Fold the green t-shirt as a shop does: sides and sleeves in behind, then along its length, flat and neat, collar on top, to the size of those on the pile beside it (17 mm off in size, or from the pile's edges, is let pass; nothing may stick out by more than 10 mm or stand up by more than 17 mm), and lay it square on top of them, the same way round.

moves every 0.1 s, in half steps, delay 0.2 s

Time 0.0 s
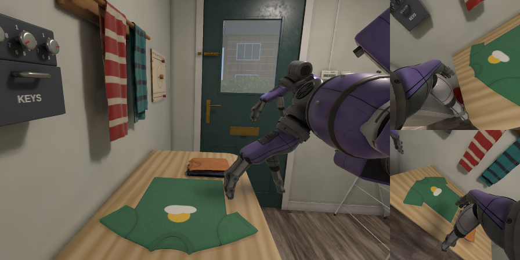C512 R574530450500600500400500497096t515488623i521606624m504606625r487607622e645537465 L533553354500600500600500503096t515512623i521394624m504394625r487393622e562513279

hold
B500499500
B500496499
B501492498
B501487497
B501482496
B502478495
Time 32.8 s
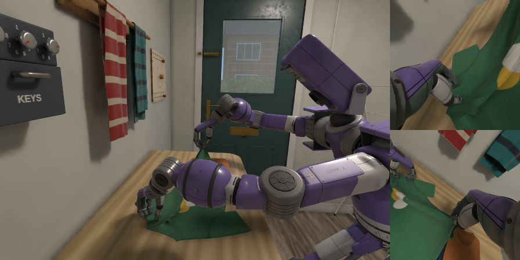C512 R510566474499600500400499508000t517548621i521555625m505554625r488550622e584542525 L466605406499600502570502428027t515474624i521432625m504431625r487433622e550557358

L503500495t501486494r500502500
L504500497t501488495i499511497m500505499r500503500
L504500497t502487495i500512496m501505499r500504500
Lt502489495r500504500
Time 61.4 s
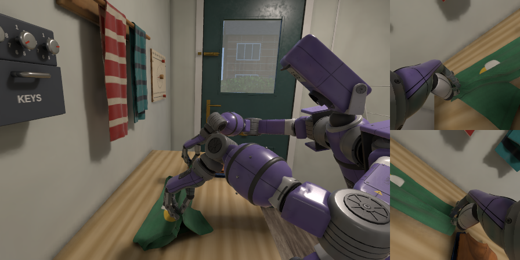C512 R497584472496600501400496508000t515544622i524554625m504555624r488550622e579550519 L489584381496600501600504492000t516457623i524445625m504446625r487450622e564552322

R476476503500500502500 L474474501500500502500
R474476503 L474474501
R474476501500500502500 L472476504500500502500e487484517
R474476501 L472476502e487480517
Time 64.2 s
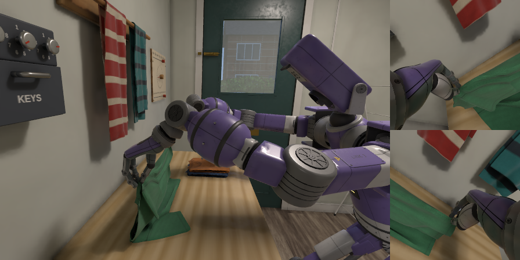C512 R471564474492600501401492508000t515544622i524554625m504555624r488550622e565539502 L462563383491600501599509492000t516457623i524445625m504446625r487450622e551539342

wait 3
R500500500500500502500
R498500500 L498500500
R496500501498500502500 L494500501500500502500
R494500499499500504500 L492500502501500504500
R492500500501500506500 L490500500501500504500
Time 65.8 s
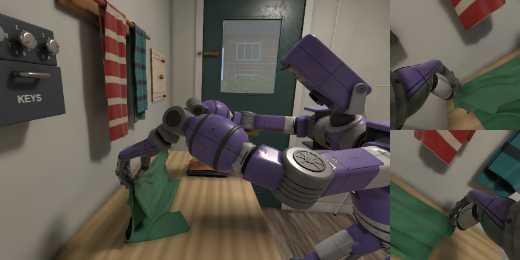C512 R466565474482598501402482508000t515544622i524554625m504555624r488550622e565541502 L457564383482598502598518492000t516457623i524445625m504446625r487450622e551541343

R502516502499500506500e509508514 L502520500501500506500
R500518500499500504500 L502522498501500506500
R500516502501500504500 L502520500
R504518501 L504520499500500502500
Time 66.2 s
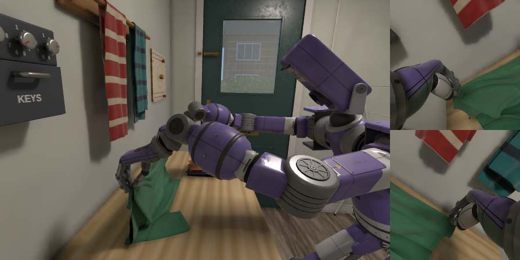C512 R466567474477597502403477507000t515544622i524554625m504555624r488550622e567543505 L456567383477597502597523492000t516457623i524445625m504446625r487450622e552544340

R508516498500500502500 L508516500
R512514498 L512516500e507504484
R514512499 L516514499
R516512501 L518512498500500502500
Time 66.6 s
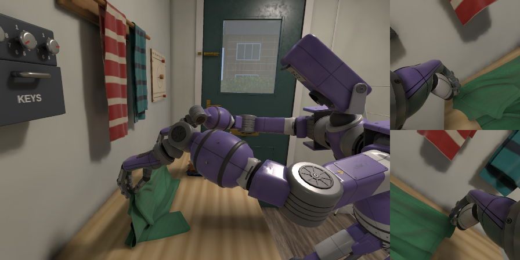C512 R467571474475597502403475507000t515544622i524554625m504555624r488550622e568545506 L457571383475597502597525492000t516457623i524445625m504446625r487450622e553547338

R516512499 L520512498
R518512498 L522512497
R520510500500500502500 L522510497
R520508498 L522510497
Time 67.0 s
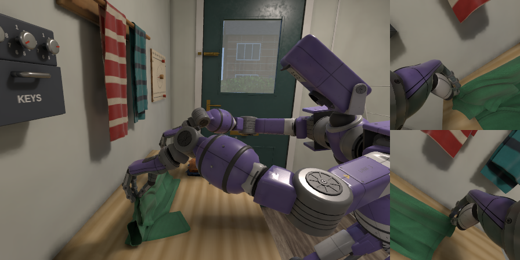C512 R470573474475597502404475507000t515544622i524554625m504555624r488550622e570547509 L461574383474597502596526492000t516457623i524445625m504446625r487450622e555548334

R518508498 L520506498
R516508499 L518506498
R514506499 L516506501
R512504500 L514504499
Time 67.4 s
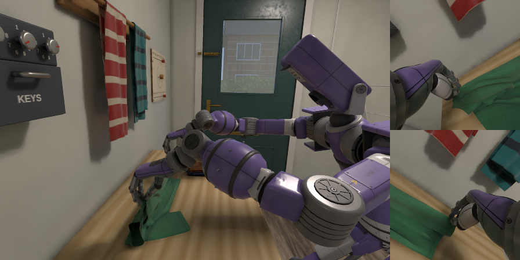C512 R474575474474596502404474507000t515544622i524554625m504555624r488550622e572549512 L465576382474597502596526492000t516457623i524445625m504446625r487450622e558550331

R510504500 L512502498
R506502499 L508502498
R504502499
L502500500
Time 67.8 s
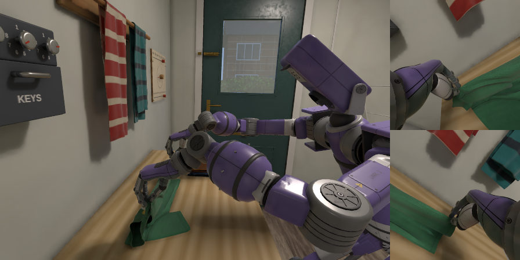C512 R477576474474597502404474507000t515544622i524554625m504555624r488550622e574550514 L468577382474597502596526492000t516457623i524445625m504446625r487450622e559551328

hold
hold
hold
hold
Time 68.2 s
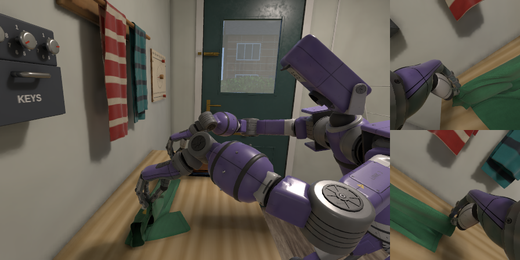C512 R477577474474597502404474507000t515544622i524554625m504555624r488550622e574550514 L469577382474597502596526492000t516457623i524445625m504446625r487450622e559551328

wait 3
R502502500 L502502500
R504504499 L504504501
R506506501e506494507 L506508501
R508510500e506498507 L508510498
R510510500 L510512498500500502500
R514514497 L514514499
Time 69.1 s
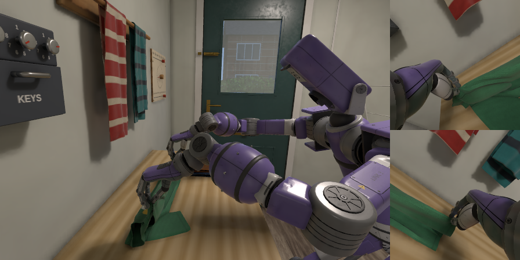C512 R478578474474597502404474507000t515544622i524554625m504555624r488550622e575550515 L470578382474597502596526492000t516457623i524445625m504446625r487450622e560552328

R514514499 L516514501
R516518499498500502500 L516516499
R516520499 L518520498
R518520498 L520522498
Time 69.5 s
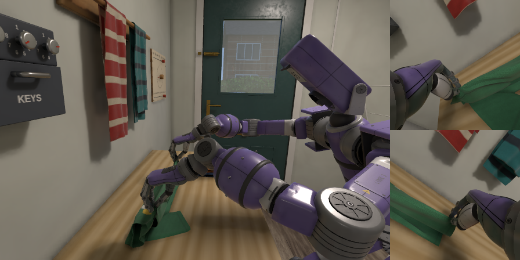C512 R481581473474596502404474507000t515544622i524554625m504555624r488550622e576551516 L473581382473596503596527492000t516457623i524445625m504446625r487450622e561553325

R520520498 L520520498498500502500
R522522499 L522522497e515504483
R522524499500500502500 L524522499
R522524497 L524522497
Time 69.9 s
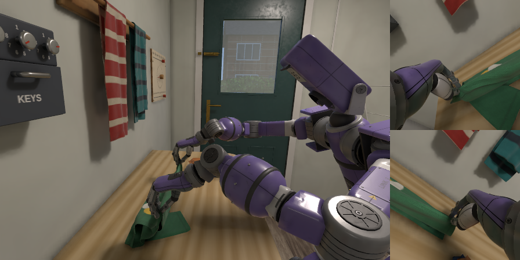C512 R485585473473596502404473507000t515544622i524554625m504555624r488550622e579554519 L477585381472596502596528492000t516457623i524445625m504446625r487450622e564556323

R524524497 L526526497500500502500
R524522499 L526524499
R524524499500500502500 L526522499
R524524499 L524522499
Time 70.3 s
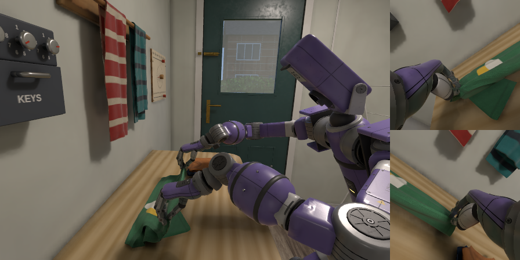C512 R490590473472596502404472507000t515544622i524554625m504555624r488550622e582556521 L482590381471596502595529492000t516457623i524445625m504446625r487450622e567557320

R524524497 L524524497500500502500
R524522497 L526524497
R524522499500500502500 L526522497
R524520499e514504509 L524522497
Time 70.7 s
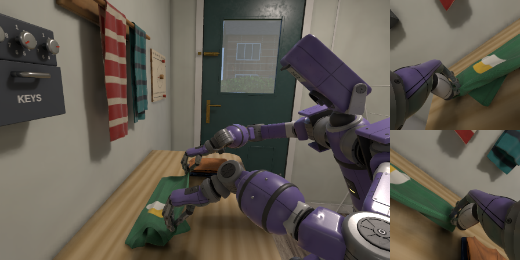C512 R495595472471596502405471507000t515544622i524554625m504555624r488550622e586559523 L487595381470595502595530492000t516457623i524445625m504446625r487450622e570560317

R522518497e512502508 L522520499500500502500
R522518497e512504508 L522518499
R520516500500500500500 L520516498
R518512500 L520514498
